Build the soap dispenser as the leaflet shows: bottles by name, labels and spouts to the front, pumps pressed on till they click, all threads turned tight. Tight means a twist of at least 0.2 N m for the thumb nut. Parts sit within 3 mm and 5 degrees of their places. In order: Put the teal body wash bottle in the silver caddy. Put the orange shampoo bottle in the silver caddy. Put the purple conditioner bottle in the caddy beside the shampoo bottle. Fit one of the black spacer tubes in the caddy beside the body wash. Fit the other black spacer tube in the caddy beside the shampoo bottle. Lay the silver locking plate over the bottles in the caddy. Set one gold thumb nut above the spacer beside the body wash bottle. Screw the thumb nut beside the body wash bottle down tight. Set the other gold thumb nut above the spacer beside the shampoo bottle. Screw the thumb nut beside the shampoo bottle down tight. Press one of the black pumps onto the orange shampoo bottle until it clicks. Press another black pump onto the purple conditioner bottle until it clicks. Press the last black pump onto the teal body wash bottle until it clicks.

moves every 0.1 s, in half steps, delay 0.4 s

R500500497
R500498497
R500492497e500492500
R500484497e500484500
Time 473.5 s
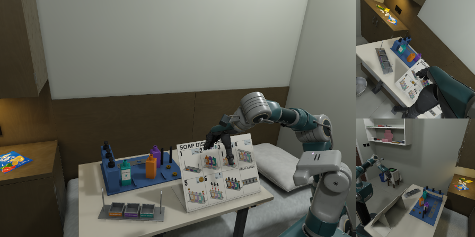C521 R540595422500600501442499582096t515488623i521606624m504606625r487607622l472604602e625575436

R498476496e499476501
R500470497e499470501
R500464497e500462500
R500456497e500458500
R500448497e499456499
R498446496e497456497
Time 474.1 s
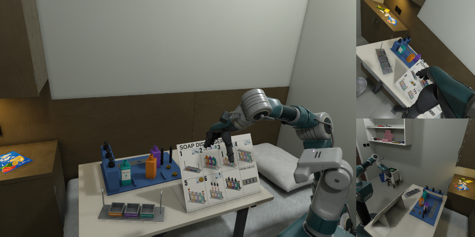C521 R540591422500600501442499582096t515488623i521606624m504606625r487607622l472604602e625570436

R498450496e497456497
R501456496e500456500
R500456497e501456501
R500456497e501456501
R500456497e499456501
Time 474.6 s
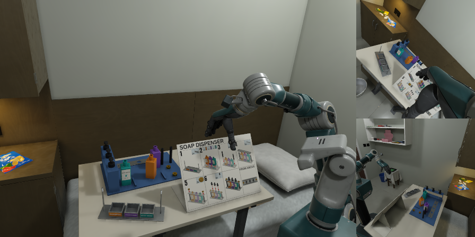C521 R540579422500600501442499582096t515488623i521606624m504606625r487607622l472604602e625559436

R500456497e499456501
R500454497e500456500
R500456497e500456500
R501458496e500456500
R500456497e499456501
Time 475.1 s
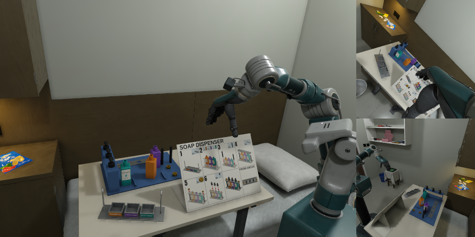C521 R540568422500600501442499582096t515488623i521606624m504606625r487607622l472604602e625548436

R500454497e499456501
R498456496e499456501
R498456496e500456500
R498456496e500456500
R500454497e500456500
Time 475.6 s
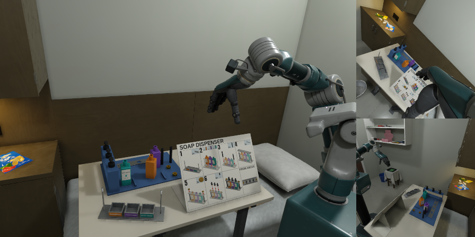C521 R541556422500600501442499582096t515488623i521606624m504606625r487607622l472604602e625536436

R501456496e500456500
R501456496e500456500
R500456497e499456501
R500456497e499456501
R500456497e499456501
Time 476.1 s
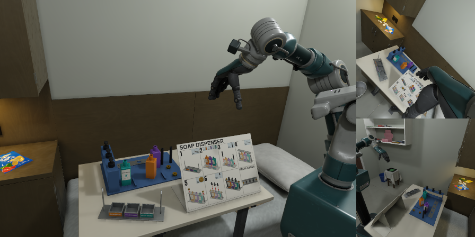C521 R540545422500600501442499582096t515488623i521606624m504606625r487607622l472604602e625525436

R500456497e500456500
R498456496e500456500
R498456496e499456501
R500454494e499456501
R501454496e500456500
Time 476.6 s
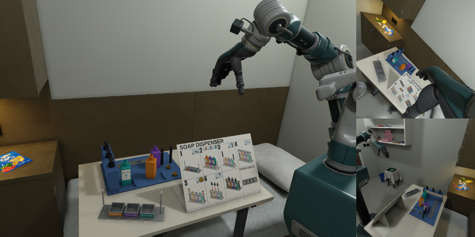C521 R540534422500600501442499582096t515488623i521606624m504606625r487607622l472604602e625514436

R500456497e500456500
R500456497e500456500
R500456497e499456501
R500456497e499456501
R498458496e500456503
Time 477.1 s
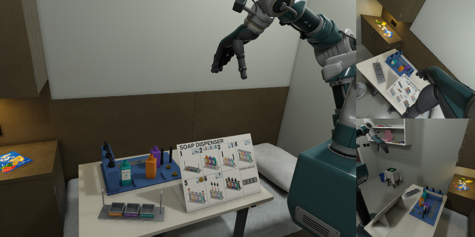C521 R540522422500600501442499582096t515488623i521606624m504606625r487607622l472604602e625502436

R500464494e502456504
R500472494e502462504
R500480497e500474503
R500486497e500486500
hold
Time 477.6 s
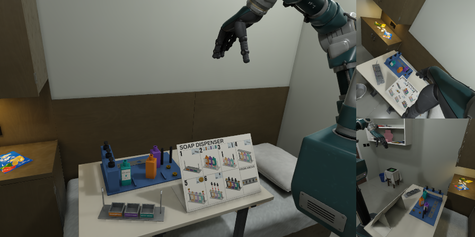C521 R540511422500600501442499582096t515488623i521606624m504606625r487607622l472604602e625491436

hold
hold
hold
B502500504
B506500513
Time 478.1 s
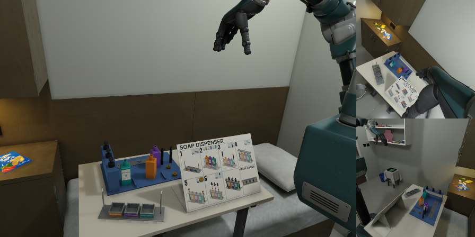C521 R540508422500600501442499582096t515488623i521606624m504606625r487607622l472604602e625487436

B513500526
B519501540
B526502552
B530502563
B534502571
B537503577
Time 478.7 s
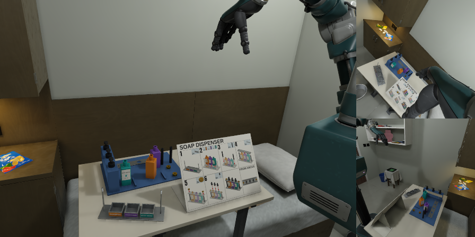C521 R537507421500600501439499579096t515488623i521606624m504606625r487607622l472604602e618487440

B539503579
B539503580
B538503579
B536503576
B533503569
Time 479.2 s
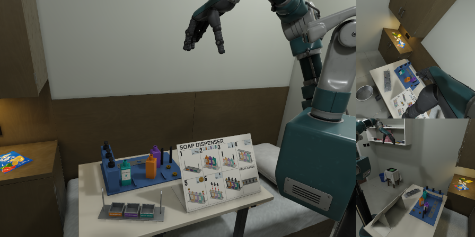C521 R514507413500600501422499562096t515488623i521606624m504606625r487607622l472604602e588487451

B529502560
B524502550
B518501538
B511500525
B505500511
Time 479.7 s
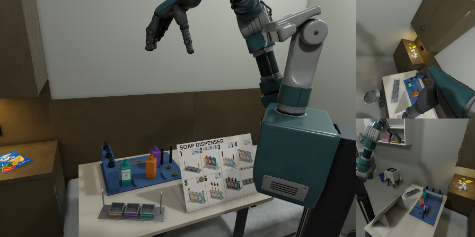C521 R493507397500600501408500539096t515488623i521606624m504606625r487607622l472604602e555487453

hold
hold
hold
hold
hold
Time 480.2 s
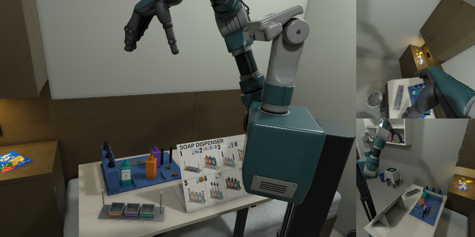C521 R486507390500600501404499530096t515488623i521606624m504606625r487607622l472604602e545487452

R501502496499500499500
R504504493494500497500
R501510490489502495500
R497518489480504492500e490508513
R495524485471508486500e488510519
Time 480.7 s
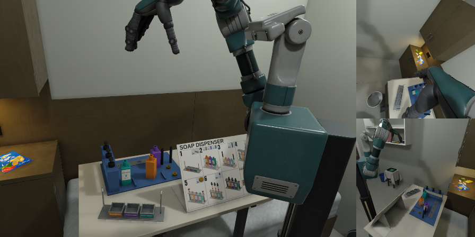C521 R486507390500600500405499530096t515488623i521606624m504606625r487607622l472604602e545487453

R497528480464510482500e485514524
R497530475458512477500e478518529
R497532472451516473500e475524535
R496530469444522466500e474528539
R498526468440528459500e473532543
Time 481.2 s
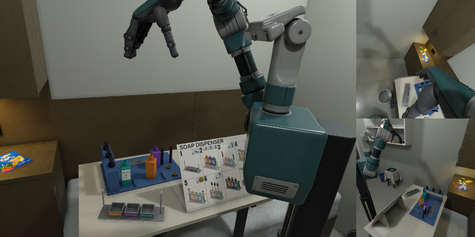C521 R486511387507598484406512532096t515488623i521606624m504606625r487607622l472604602e543489457

R496518469434534451500e471538547
R492512470431540442500e470544552
R485504475428544434500e470550552
R476496482426550424500e470554554
R464492494426556413500e473560557
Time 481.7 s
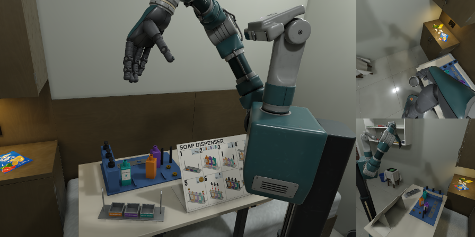C521 R485518378525575438422553533096t515488623i521606624m504606625r487607622l472604602e536497466

R449490507427558400500e476566557
R434494523428560390500e479570557
R417502540429560380500e481576557
R402518559429560371500e487578557
R394542576429558363500e493584557
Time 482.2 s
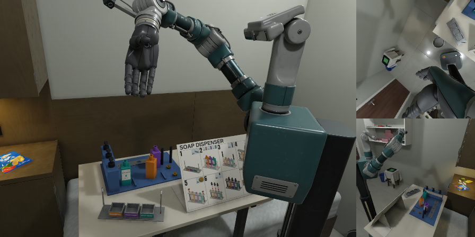C521 R478515373514504401485599502096t515488623i521606624m504606625r487607622l472604602e529510480

R389570590429556354500e500584555
R391602603426554349500
R395634613423554343500
R409670621420556341500
R428692622423560346500
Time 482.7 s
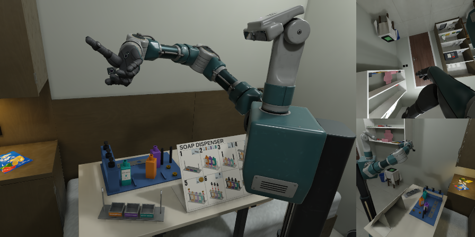C521 R452519388441470425561545434096t515488623i521606624m504606625r487607622l472604602e527530494

R453696616430562362500
R475678604445562384500
R491652596463558406500e525570523
R498626592477554426500e520556517
R501602589487552441500
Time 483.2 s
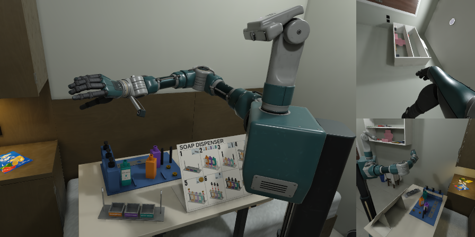C521 R426561420418544463497432426096t515488623i521606624m504606625r487607622l472604602e531552505

R503586589495550451500e513542507
R509570589502548458500e516540507
R515562589503546462500e514538505
R519554587505542466500e513534504
R523548583505540469500e511532503
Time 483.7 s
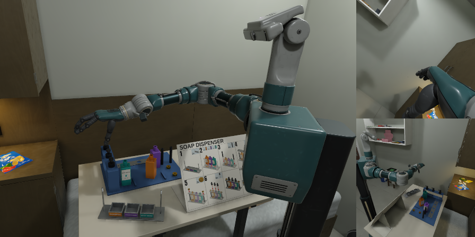C521 R425597446452585477422447468096t515488623i521606624m504606625r487607622l472604602e537566510

R529540577505538472500e510528501
R533536570505536474500e510526501
R533532564505534477500e510522501
R534528557504530479500e510520501
R532522547502526480500e510518501
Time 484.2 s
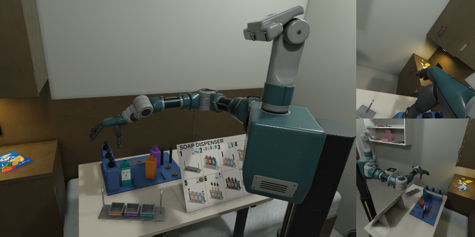C521 R430612469476597492403476502096t515488623i521606624m504606625r487607622l472604602e540575511

R529518539502522483500e506516500
R523514531503518486500e506512500
R520512522503514491500e503508500
R514508514503510494500e503506500
R510502507501506496500
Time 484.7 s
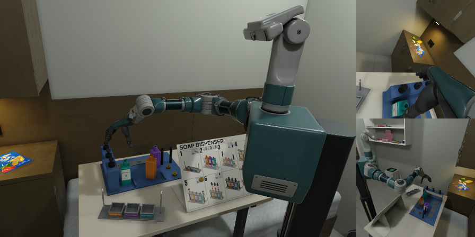C521 R439620485493600498404494528096t515488623i521606624m504606625r487607622l472604602e543580511

R504498501
hold
hold
hold
hold
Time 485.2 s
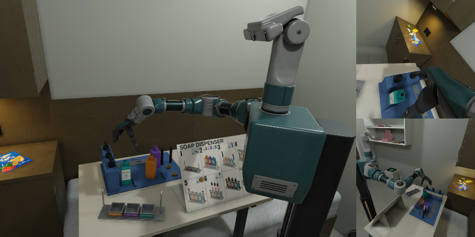C521 R443623490500600500407500537096t515488623i521606624m504606625r487607622l472604602e544581511

R503498494
hold
hold
R503498497
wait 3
Ri501500500r500489501l500498501
Ri502500500m501500500r500458494l502476507
Ri502500500m502500500r502437467l506446496
